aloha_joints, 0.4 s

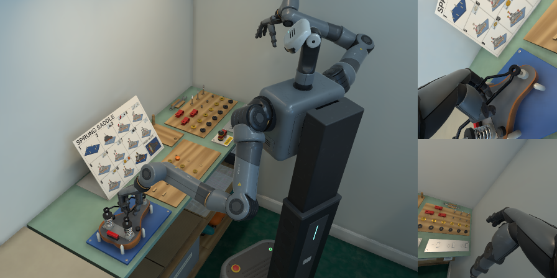R joints 61 87 -32 123 80 -85 53, 551 -253 501, 0 0 -100, 100 0 0, 96, tips 17 -13 122, 29 106 123, 6 107 125, -18 107 121. L joints -39 26 26 118 14 -63 11, 242 614 98, -26 24 -93, -85 -52 11, 16, tips 17 -26 123, 25 -62 124, 6 -56 123, -14 -43 56. Torso joints 759. Base. Camera -789 953 1287, 65 -44 -62, -54 -84 3
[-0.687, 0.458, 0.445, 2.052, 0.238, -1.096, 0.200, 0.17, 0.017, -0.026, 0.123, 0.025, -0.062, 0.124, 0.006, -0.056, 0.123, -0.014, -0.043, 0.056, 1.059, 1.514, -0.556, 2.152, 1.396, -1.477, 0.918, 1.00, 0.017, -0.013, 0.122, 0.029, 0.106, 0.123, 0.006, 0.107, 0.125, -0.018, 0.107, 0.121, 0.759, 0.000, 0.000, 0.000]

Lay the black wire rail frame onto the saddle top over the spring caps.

[-0.687, 0.451, 0.442, 2.042, 0.239, -1.080, 0.198, 0.01, 0.017, -0.033, 0.122, 0.025, -0.059, 0.123, 0.006, -0.054, 0.122, -0.013, -0.042, 0.056, 1.058, 1.515, -0.556, 2.153, 1.396, -1.476, 0.917, 1.00, 0.017, -0.013, 0.122, 0.029, 0.106, 0.124, 0.006, 0.107, 0.125, -0.018, 0.107, 0.121, 0.759, 0.000, 0.000, 0.000]
